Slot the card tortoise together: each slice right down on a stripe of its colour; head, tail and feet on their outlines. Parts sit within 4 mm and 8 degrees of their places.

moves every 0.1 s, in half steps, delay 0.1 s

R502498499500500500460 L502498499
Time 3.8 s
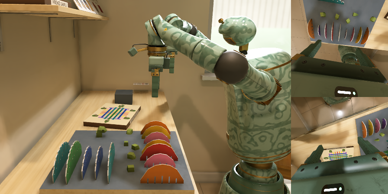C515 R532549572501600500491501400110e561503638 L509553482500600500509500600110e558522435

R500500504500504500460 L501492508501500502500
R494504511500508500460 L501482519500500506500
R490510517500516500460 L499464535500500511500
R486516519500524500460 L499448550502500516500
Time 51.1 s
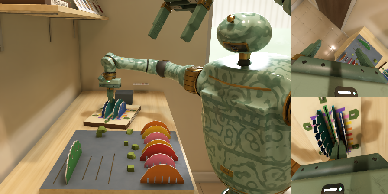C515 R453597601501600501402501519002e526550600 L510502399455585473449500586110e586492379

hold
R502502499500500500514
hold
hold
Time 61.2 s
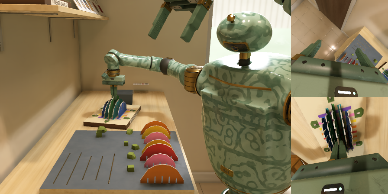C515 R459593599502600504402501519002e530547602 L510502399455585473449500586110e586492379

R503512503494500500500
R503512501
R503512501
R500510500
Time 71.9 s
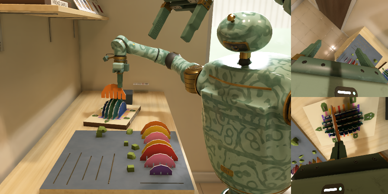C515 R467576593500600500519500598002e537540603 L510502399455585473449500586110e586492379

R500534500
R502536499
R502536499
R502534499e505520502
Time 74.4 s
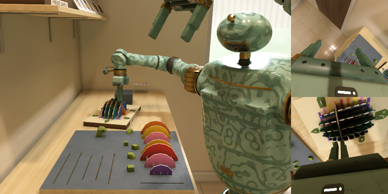C515 R468590588500600500518500598008e538546604 L510501399455585472449500586110e586492379

R521498397500490500500e479510496
R521500397500490500500e472512494
R521500397499492498500
R520500395497490499500
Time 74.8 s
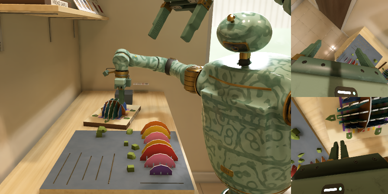C515 R472589566500600501511499599008e534548603 L510501399455585472449500586110e586492379

R520500395498490501500
R520500395498490501500
R520500395497490499500
R520502395499490498500
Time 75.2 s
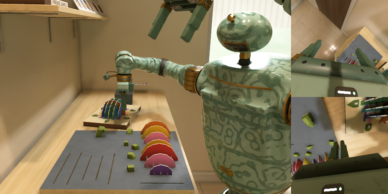C515 R476590544500600500504500600008e523548599 L510502399455585472449500586110e586492379

R520502395500490500500
R520500395498490501500
R520500395497490499500
R520500393497490499500e419492422
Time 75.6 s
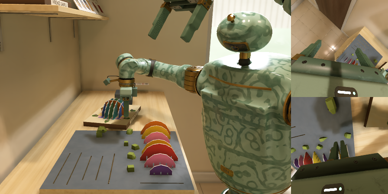C515 R481590521500600500497500600008e505547589 L510502399455585472449500586110e586492379

R518500396498492501500
R518500405498492501500
R517502418499492498500
R512504439
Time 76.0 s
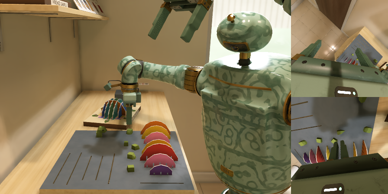C515 R485590499500600500490500600008e489546571 L510502399455585472449500586110e586492379

R507506463498498501500
R502504484
R501500497
hold
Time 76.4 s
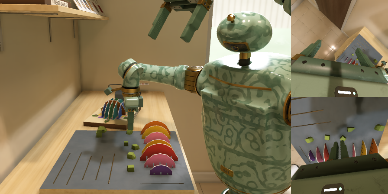C515 R487591490500600500488500599008e484547562 L510502399455585473449500586110e586492379

hold
B498499499
B490494494
B479487488
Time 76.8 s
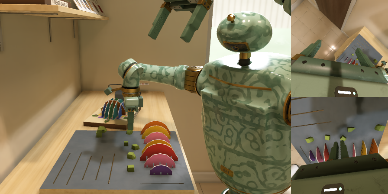C515 R487591490500600500488500599008e484547563 L510502399455585473449500586110e586492379

B468481483
B462478480
B459477478
B461478479
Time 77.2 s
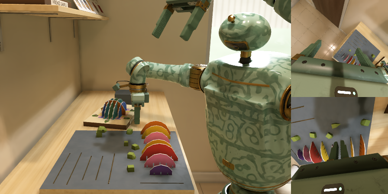C515 R494591509500600500493500600008e495547581 L513501417453585475453500588110e588492393

B467481482
B476486487
B487492493
hold
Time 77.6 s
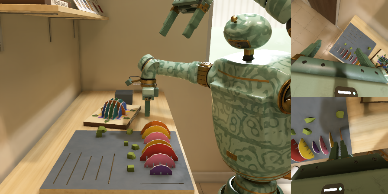C515 R504591530500600499498501600008e508547602 L518501437452585477458501591110e591492409

hold
hold
hold
hold
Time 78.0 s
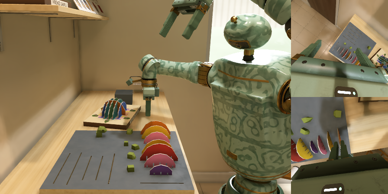C515 R504591530500600500498500600008e509547603 L518502437452585478458500591110e591492410

hold
R500502500500500500508
R500510500
R499520498
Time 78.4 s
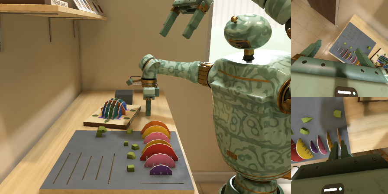C515 R504592531500600500498500600016e509547603 L518502437452585478458500591110e591492410

R499530496
R499536496
R502534499
R503526501
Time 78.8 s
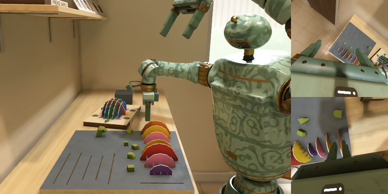C515 R504598530500600500499500600016e509550603 L518502437452585477458500591110e591492410

R501514502
R500504500
hold
hold
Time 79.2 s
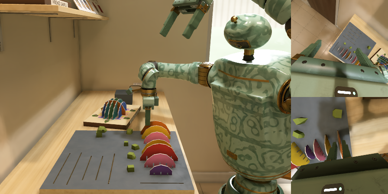C515 R504602530500600500499500600016e509551603 L518502438452585477458500591110e591492410

R502498499500500500484
hold
hold
hold
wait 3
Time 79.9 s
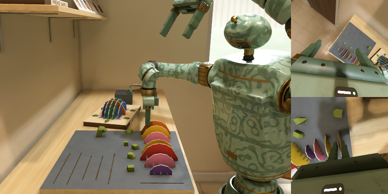C515 R504602530500600500499500600002e509551603 L518502438452585477458500591110e591492410

hold
R501496502
R501480502
R498464505
R483454526
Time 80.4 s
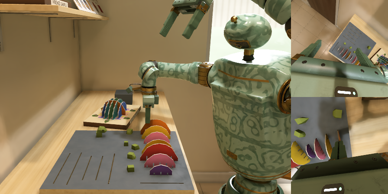C515 R504599530500600500498500600002e509550603 L518502438452585477458500591110e591492410

R465450553502504499500
R452456573500506500500
R444464585500506500500
R441468588501508502500
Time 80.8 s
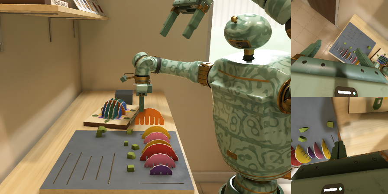C515 R495589543500600499501501600002e515546611 L518502438452585478458500591110e591492410

R441470588503508501500
R441470588503508501500
R441470588500508500500
R441470588500506500500
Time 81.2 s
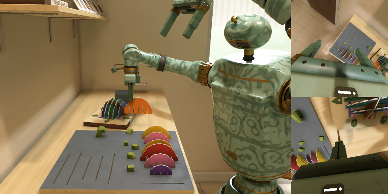C515 R482582562500600499507501600002e523545619 L518502437452585478458500591110e591492410

R439470589503506501500
R439470589503508501500
R441470588503508501500
R441470588503508501500
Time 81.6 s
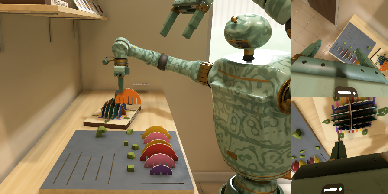C515 R468576581501600499512501599002e525544621 L518502438452585478458500591110e591492410

R440470587503508501500
R441472584503506501500e479474480
R445480578503506501500e480468476 Le502496499
R460494557e483480479
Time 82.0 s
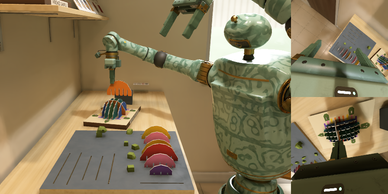C515 R455570599501600499517501598002e522540618 L518501438452585477458500591110e591492410

R476510536e487496490
R485510517e494502496
Re497500499
hold
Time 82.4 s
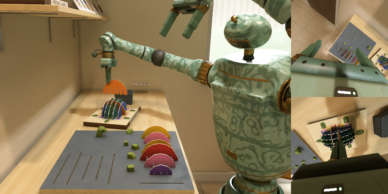C515 R450571606501600500519500598002e520538615 L518502438452585478458500591110e591492410

hold
R503510501500502500500
R505522502501502502500
R505528502
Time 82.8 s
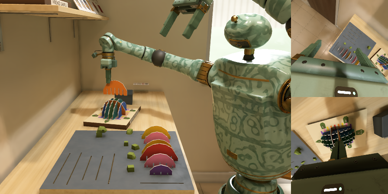C515 R451573606500600501519499598002e520538615 L518502438452585477458500591110e591492410

R504530500
R503534501
R501534502
R501534502
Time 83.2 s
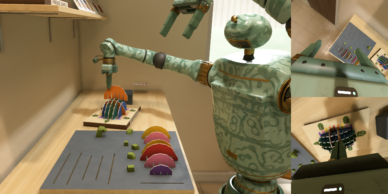C515 R451580607500600501519499598002e522541618 L518502438452585478458500591110e591492410

R502534499
R502532499
R502532499
R501534502
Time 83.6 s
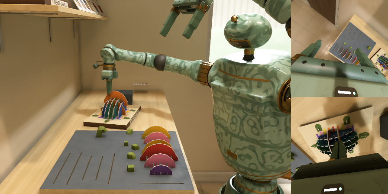C515 R451588607500600501519499598002e523544619 L518502438452585477458500591110e591492410

R501532502
R501530502
R502524499
R502512499
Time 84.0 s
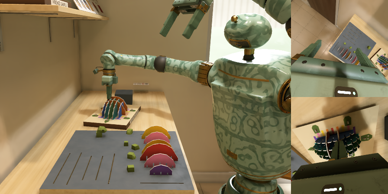C515 R451595607500600500519500598002e523546619 L518502438452585477458500591110e591492410

hold
hold
hold
R501500502500500500510
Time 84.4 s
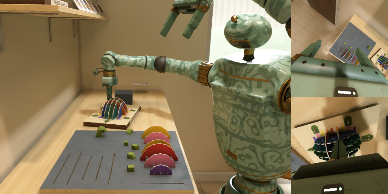C515 R451596607500600501519500598002e524547620 L518502438452585477458500591110e591492410

R501500502500500500507
hold
R502498499
hold
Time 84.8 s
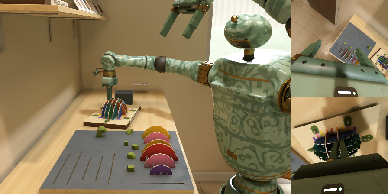C515 R451596607500600501519500598008e524547620 L518502438452585477458500591110e591492410

R502488499
R502472499
R510460483
R525454460500498500500
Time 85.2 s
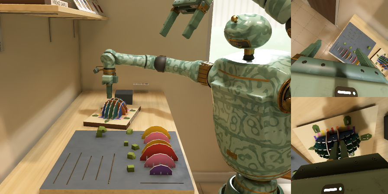C515 R452592606500600500519500598008e523546620 L518502438452585477458500591110e591492410

R539464437500496500500
R547486419500494500500
R552504410500494500500
R555510407499494498500
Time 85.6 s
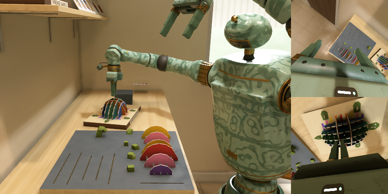C515 R460587592499600501516499599008e526545621 L518502438452585477458500591110e591492410

R555510407499494498500
R556510409499494498500
R556510409497494499500
R555510407497492499500e481494486
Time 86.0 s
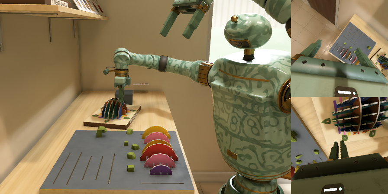C515 R472589572499600501512499599008e525546621 L518502438452585477458500591110e591492410

R553512407499492498500
R553510407499494498500
R555510407497494499500
R555510407497494499500
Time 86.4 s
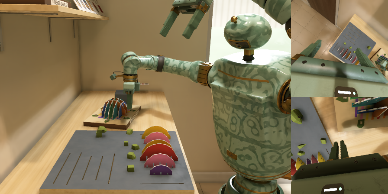C515 R484591552499600501507499600008e520545616 L518502437452585477458500591110e591492410

R555510407499494498500
R553512407499492498500
R552512410497492499500
R548508416497494499500
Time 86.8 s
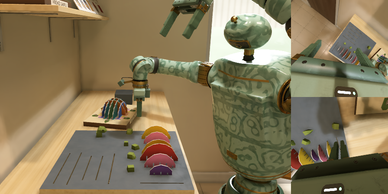C515 R495594532500600501501499600008e510546605 L518502437452585477458500591110e591492410

R542510432
R530512451500498500500
R517508474
R507502491
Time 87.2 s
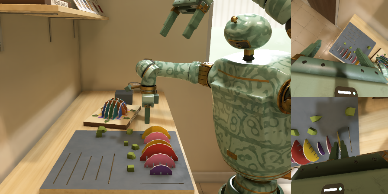C515 R503596519500600501499499600008e503547592 L518502437452585477458500591110e591492410

hold
R500500500
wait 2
R503510501498498501508
R503524501
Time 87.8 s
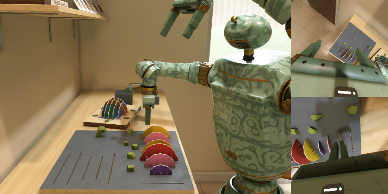C515 R504597518500600500499500600008e503548591 L518502438452585477458500591110e591492410

R503528501
R501526502
R501516502
hold
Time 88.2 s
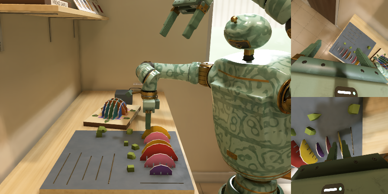C515 R504602518500600499498501600016e503551592 L518502437452585478458500591110e591492410

hold
hold
R502498499500500500484
hold
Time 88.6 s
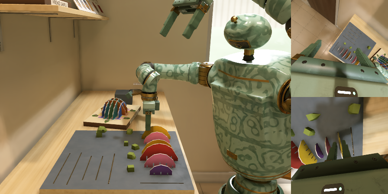C515 R504603518500600499498501600015e503551592 L518502438452585477458500591110e591492410

hold
R500500500
R500490500
R500474500
R494462513
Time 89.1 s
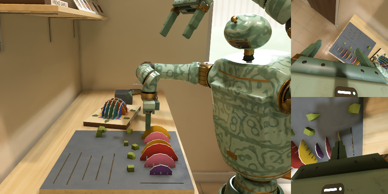C515 R504602518500600499498501600002e503551592 L518502438452585477458500591110e591492410

R483454537
R469454562500504500500
R458464579502506499500
R455474587502506499500
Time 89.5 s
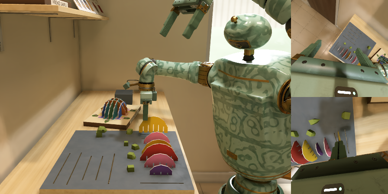C515 R500593526500600499499501600002e507546599 L518502437452585478458500591110e591492410

R453476588500506500500
R453474588500506500500
R454474590503506501500
R452476590503506501500
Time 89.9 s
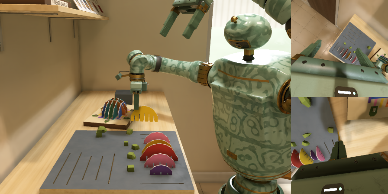C515 R489587544500600499504501600002e516544612 L518502438452585478458500591110e591492410

R451476588501506502500
R451474588501506502500
R451474588503506501500
R451476588502506499500
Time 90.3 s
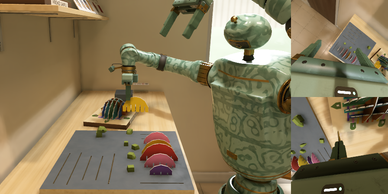C515 R479582564500600499508501600002e524544620 L518502438452585478458500591110e591492410

R451476588502506499500
R452476590503506501500
R451474588503506501500
R451476588503506501500
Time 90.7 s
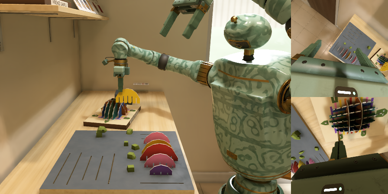C515 R468577583500600499513501599002e526543622 L518502438452585478458500591110e591492410

R450476589503506501500e492480490 Le502500499
R451482587503506501500
R455494581503506501500
R465510564503504503500
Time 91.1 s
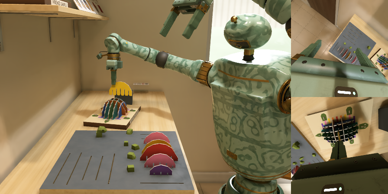C515 R457572602501600499517501599002e524540620 L518502438452585477458500591110e591492410

R478524537
R490524517
hold
R500500500500500500500
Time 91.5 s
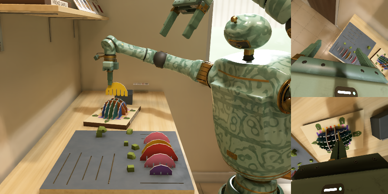C515 R452576612500600501519500598002e522540618 L518502438452585477458500591110e591492410

R502498499
hold
R502504499
R504514500501502502500
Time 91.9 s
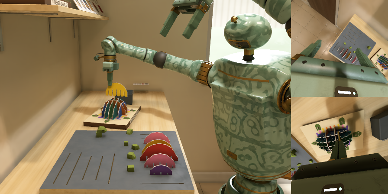C515 R452576612500600501519500598002e522540618 L518502438452585477458500591110e591492410

R504522500
R503530501
R503532501
R501532502
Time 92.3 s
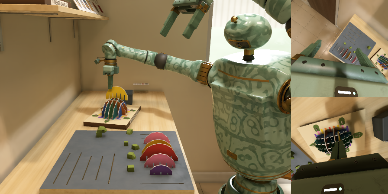C515 R452582612499600501520499598002e524542620 L518502438452585477458500591110e591492410

R500532500
R502534499
R503534501
R503532501
